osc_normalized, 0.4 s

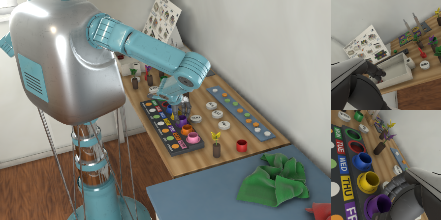R 311 -268 58, 0 0 -100, 98 22 0, 35, tips 15 21 124, 21 71 125, 4 72 125. L 311 388 276, 0 0 -100, -100 0 0, 96, tips 15 12 123, 21 -106 124, 4 -106 125. Base. Camera -688 -1311 983, 56 64 -52, 72 -69 -8

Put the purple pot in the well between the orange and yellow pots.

[0.000, 0.002, -0.056, 0.000, 0.000, 0.000, 0.58, 0.000, 0.000, 0.000, 0.000, 0.000, 0.000, 0.000, 0.000, 0.000, 0.000, 0.000, 0.000, 0.000, 0.000, 0.000, -1.00, 0.000, 0.000, 0.000, 0.000, 0.000, 0.000, 0.000, 0.000, 0.000, 0.000, 0.000, 0.000]
